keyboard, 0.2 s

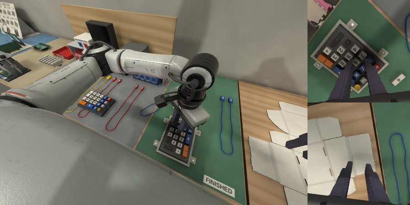R 443 331 80, 0 100 0, -71 0 70, 30. L 96 389 180, 0 100 0, -43 0 90, 28. Base. Head 25 52. Camera 459, 0 79 62, 100 0 0

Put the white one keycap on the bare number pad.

L> d31 r1 w20 q24
